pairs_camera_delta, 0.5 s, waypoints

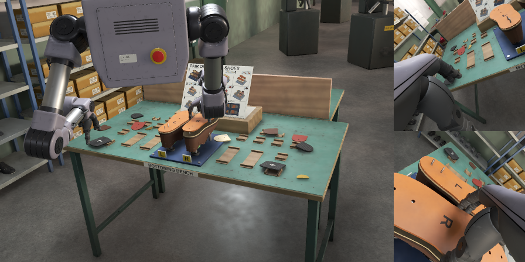R 17 -60 1841, 9 89 45, -87 -15 47, 87, tips 15 -3 124, 25 97 126, 5 100 126, -12 43 55, -28 40 51. L -445 14 1592, 6 84 54, -12 55 -83, 96, tips 15 10 124, 25 -100 126, 5 -104 126, -11 -40 66, -27 -37 59. Base. Camera 837, -7 -91 -40

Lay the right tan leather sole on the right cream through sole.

R: position x=+0 y=-1 z=+1 grip=-15 thumb thumb_x=+1 thumb_y=+17 thumb_z=+1 index index_x=+0 index_y=-8 index_z=+1 middle middle_x=+0 middle_y=-9 middle_z=+0 ring ring_x=+0 ring_y=-1 ring_z=+1 little little_x=+0 little_y=+0 little_z=+0 | L: position x=+0 y=+0 z=+0 thumb thumb_x=+0 thumb_y=+0 thumb_z=+0 index index_x=+0 index_y=-3 index_z=-1 middle middle_x=+0 middle_y=+0 middle_z=+0 ring ring_x=+0 ring_y=+0 ring_z=+0 little little_x=+0 little_y=+0 little_z=+0 | base forward=+0 left=+0 turn_left=+0.0
